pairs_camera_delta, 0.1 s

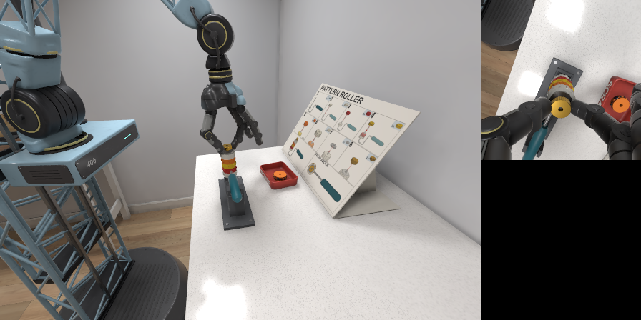R -40 -48 634, 6 88 47, 86 -28 43, 21, tips 0 -24 175, 30 101 174, 0 21 178, -30 95 176. Base. Camera 404, -6 -88 -47

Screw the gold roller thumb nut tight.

position x=-1 y=+0 z=+0 rotation rx=+1.2 ry=+19.4 rz=+10.3 grip=-15 thumb thumb_x=+0 thumb_y=+11 thumb_z=-4 index index_x=+0 index_y=+6 index_z=-4 middle middle_x=+0 middle_y=-18 middle_z=-6 ring ring_x=+0 ring_y=+0 ring_z=+0
